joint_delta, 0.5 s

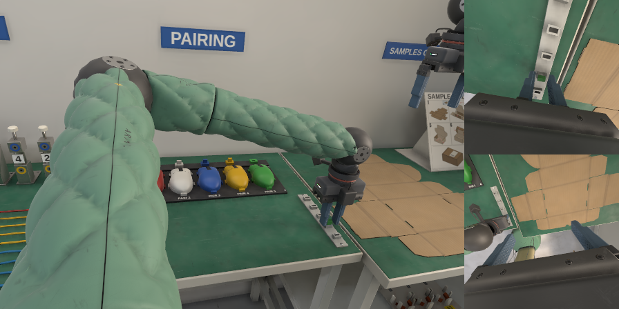R joints -16 126 25 111 124 -83 32, 644 -439 332, 0 0 -100, 0 -100 0, 110. L joints 100 7 -104 102 96 -76 92, 624 -220 28, 0 0 -100, -3 -100 0, 25. Torso joints 529. Base. Camera 123 217 494, 85 -27 -45, -26 -96 8

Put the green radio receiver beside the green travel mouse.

L508502510501510490498475 B500500500
